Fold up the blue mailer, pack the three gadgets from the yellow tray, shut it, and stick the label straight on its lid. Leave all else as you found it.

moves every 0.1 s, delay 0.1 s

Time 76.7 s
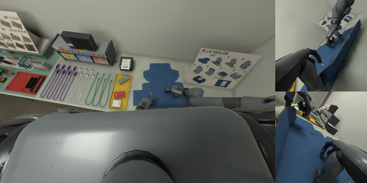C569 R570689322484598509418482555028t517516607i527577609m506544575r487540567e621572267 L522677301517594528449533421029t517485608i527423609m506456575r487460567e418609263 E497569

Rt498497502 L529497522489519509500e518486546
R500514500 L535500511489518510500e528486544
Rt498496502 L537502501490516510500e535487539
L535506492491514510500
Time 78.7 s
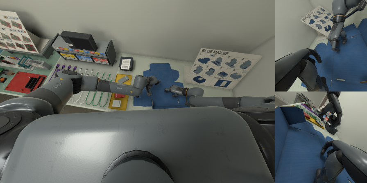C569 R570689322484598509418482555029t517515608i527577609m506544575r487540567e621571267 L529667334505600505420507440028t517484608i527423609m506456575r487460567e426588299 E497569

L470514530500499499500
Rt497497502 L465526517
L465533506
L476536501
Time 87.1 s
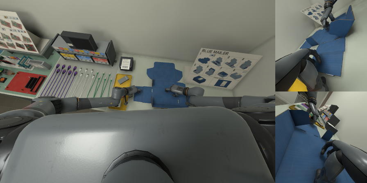C569 R571689323485598510418482554029t517515608i527577609m506544575r487540567e621571267 L494690322510599504419510442028t517484607i527423609m506456575r487460566e403597273 E497569

L501504506500501500500t500501501
L502503512500503500500
L503502516501503499500t499501501
L502501517501503499500
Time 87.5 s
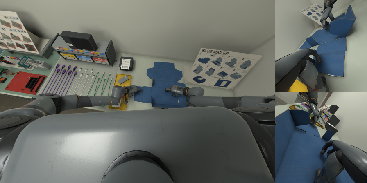C569 R571689323485598510418482554029t517515608i527577609m506544575r487540567e621571267 L495690324509599503418510444029t518485608i527423609m506456575r487460566e404596276 E497569

L501501512500503500500
hold
Lt498501500
hold
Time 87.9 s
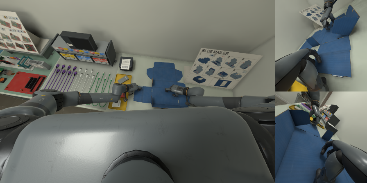C569 R571689323485598510418482554029t517515608i527577609m506544575r487540567e621571267 L495689327510599503416510447029t518485608i527423609m506456575r487460566e405594279 E497569

hold
L504501503
Rt505500504 L507501502
L510502501
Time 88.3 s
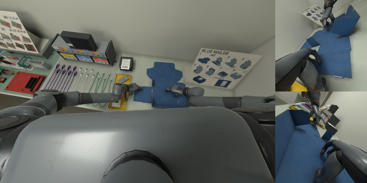C569 R571689323485598510418482554029t517515608i527577609m506544575r487540567e621571267 L496689327510599503416510446030t516486608i527423609m506456575r487460566e406594279 E497569

L510502501t500499500
L509502501t501499500
L507502501
L507501501t502499500
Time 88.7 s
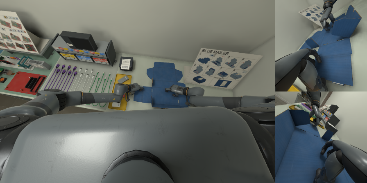C569 R571689323485598510418482554029t517515608i527577609m506544575r487540567e621571267 L499690327509599503416510446030t515486608i527423609m506456575r487460566e408595280 E497569

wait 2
Lt503498500
Lt504498500
hold
Rt504501504 L506502501t504497499
Lt505497499
hold
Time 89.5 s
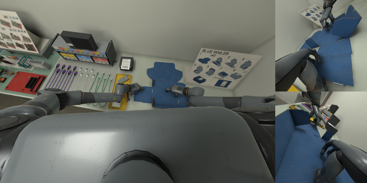C569 R571689323485598510418482554030t517515608i527577609m506544575r487540567e622571267 L499690327509600503416510447030t516486608i527423609m506456575r487460566e409595281 E497569

L508500500501501500500
L508498500501502501500t504497499
L509492500
L511484500t504496499
L515473500500500499500
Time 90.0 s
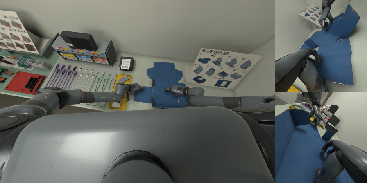C569 R571689323485598510418482554030t517515608i527577609m506544575r487540567e622571267 L499688327507600504415509448030t517486609i527423609m506456575r487460566e408594282 E497569

L520465500t505496498
Rt505502504 L528460499t505495498
L534458499
L540461499t502498499
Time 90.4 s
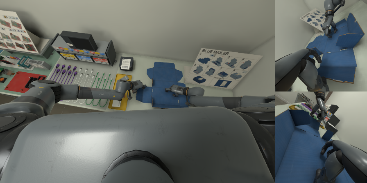C569 R571689323485598510418482554029t517515608i527577609m506544575r487540567e622571267 L505675327508600505415509449028t519484608i527423609m506456575r487460566e406587288 E497569

L545466499e523491524
L549474498t499499500e531497522
R496514497 L549484498t498500500e536503518
Rt504500504 L548493498t498501500e538507512
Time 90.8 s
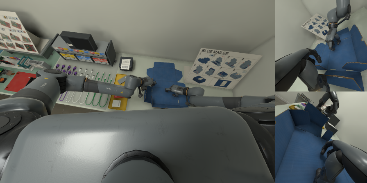C569 R571689323485598510418482554028t517516608i527577609m506544575r487540567e621571267 L526659325508600504415509449026t520482607i527423609m506456575r487460566e419584300 E497569

L545500499e538510507
L541505500t499501500e536511503
L535508500t499502500e532511499
R496514496 L522506500t498502501e521507498
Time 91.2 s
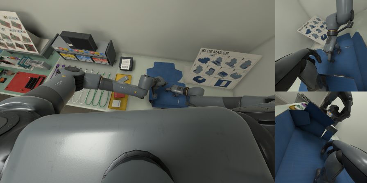C569 R571689323485598510418482554029t518516608i527577609m506544575r487540567e621571267 L542659324508600504415509449027t519483607i527423609m506456575r487460566e431587302 E497569

L509504501e508503499
L501502502
Rt504500504
hold
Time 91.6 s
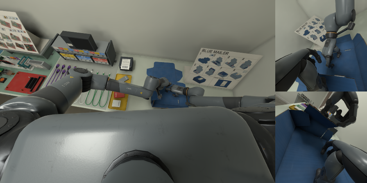C569 R571689323485598510418482554029t517515608i527577609m506544575r487540567e621571267 L548660323508600504415509449029t517485608i527423609m506456575r487460566e437588302 E497569

L500501502
L495491502t500501500
L489478502
L485471502500501500500
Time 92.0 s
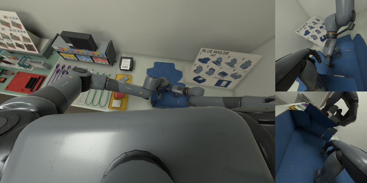C569 R571689323485598510418482554029t518515608i527577609m506544575r487540567e621571267 L546657323508600504415509448029t517485608i527423609m506456575r487460566e433586303 E497569

Rt503500504 L484470503
L490480503500501500500t501500500e487484507
R497513497
R505502497501502503500 L511509505501500498500t500499500
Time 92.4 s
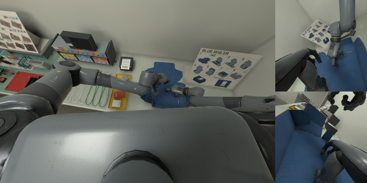C569 R571689323485598510418482554029t517515608i527577609m506544575r487540567e621571267 L541647323509600505414510450030t517486608i527423609m506456575r487460566e428581305 E497569

R515487497501505503500 L524520508502500495500
R525472500502507503500t502498502 L525529507503500495500
R529461499502507502500t499499498 L518535504503500496500
R528462488502510502500t497500497 L509540500
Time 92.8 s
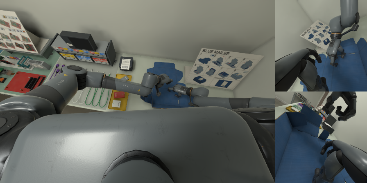C569 R576683321484598511421480559029t520515612i527577609m506544575r487540567e624565261 L548654325513599507415515450029t517485608i527423609m506456575r487460566e433587300 E497569

R525468475503513502500t497500497 L502542499e513521481
R519478463505515503500t498500498 L499542499e512520481
R515487455506516504500e503474477 L499542500e513520479
R513491450506517505500 L500541499
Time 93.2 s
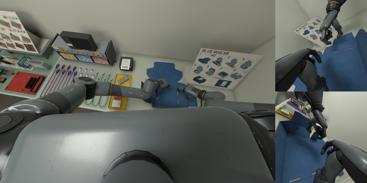C569 R587669313483597519434475571029t517515608i527577609m506544575r487540567e628550250 L550671326515598509415517450029t517485608i527423609m506456575r487460566e440597293 E497569

R513492450506518504500 L500538500
R512493452506517504500 L499525500
R511493455506516504500 L499510499
R507496470504511503500
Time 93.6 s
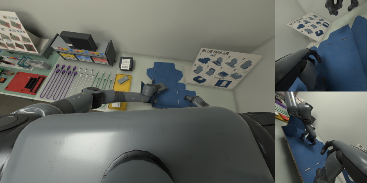C569 R592665292483593532456464582029t517515608i527577609m506544575r487540567e628542244 L550686326515598508415518450029t517485608i527423609m506456575r487460566e446604285 E497569

R502499488
R500501498
L500501501
hold
